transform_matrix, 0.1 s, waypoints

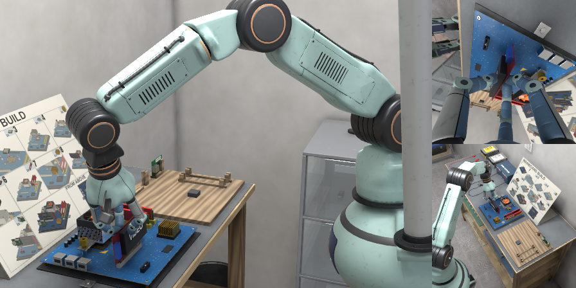R 462 294 94, 0 -35 -94, 98 -16 6, 8, tips 0 -20 145, 8 5 146, 0 7 141. Base. Camera 3 1193 605, 27 -91 -32, -96 -28 0
matrix: 0.174 0.985 0.003 0.462 0.921 -0.162 -0.353 0.294 -0.347 0.065 -0.936 0.094; gripper: 0.008; thumb: 0.000 -0.020 0.145; index: 0.008 0.005 0.146; middle: 0.000 0.007 0.141
base: 0.000 0.000 0.000

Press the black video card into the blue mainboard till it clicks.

matrix: 0.172 0.985 -0.002 0.461 0.920 -0.161 -0.357 0.293 -0.352 0.060 -0.934 0.075; gripper: 0.035; thumb: -0.001 0.014 0.122; index: -0.031 -0.018 0.105; middle: 0.025 -0.014 0.111
